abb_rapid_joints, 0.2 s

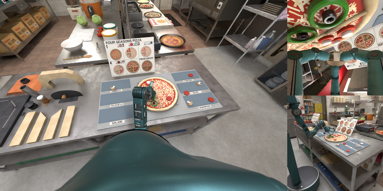R joints 9 14 124 -29 -112 -37, 550 -134 88, 84 -22 -50, 54 50 67, 28, tips 0 -23 135, 19 11 135, -19 11 136. Torso joints 626. Base. Head -10 55. Camera 101 -13 650, 56 -10 -82, -18 -98 0
MoveAbsJ [8.5,14.5,124.1,-28.7,-112.0,-36.8], vmax, fine, tool0;
g_MoveTo 28.1;
Set_thumb [0.0,-23.1,135.5];
Set_index [19.0,11.0,135.3];
Set_middle [-19.1,11.0,135.6];
Set_torso [625.7];
Set_base [0.0,0.0,0.0];
Set_head [-10.5,55.0];

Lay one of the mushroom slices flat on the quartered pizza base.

MoveAbsJ [10.4,21.8,115.4,-37.5,-112.6,-54.1], vmax, fine, tool0;
g_MoveTo 13.2;
Set_thumb [0.0,-21.1,134.3];
Set_index [17.9,8.4,133.6];
Set_middle [-16.2,6.1,133.7];
Set_head [-10.4,55.0];
